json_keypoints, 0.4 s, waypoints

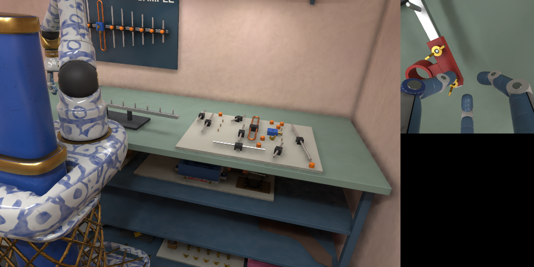R 411 377 106, -1 0 -100, -58 82 0, 35, tips 0 -27 147, 22 12 147, -22 12 147. Base. Camera -657 -536 500, 89 20 -41, 25 -97 6
{"arm": {"points": [412.4, 377.7, 225.6, 426.5, 354.5, 105.5, 394.7, 399.7, 105.8], "thumb": [0.0, -27.1, 147.3], "index": [21.8, 12.3, 146.6], "middle": [-21.6, 12.3, 146.7]}, "base": [0.0, 0.0, 0.000]}

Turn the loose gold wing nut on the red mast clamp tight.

{"arm": {"points": [424.0, 402.4, 226.7, 420.1, 375.5, 106.9, 424.4, 428.0, 106.5], "thumb": [0.0, -23.0, 145.6], "index": [22.0, 12.4, 146.4], "middle": [-21.5, 12.2, 146.7]}, "base": [-0.1, 0.0, 0.000]}
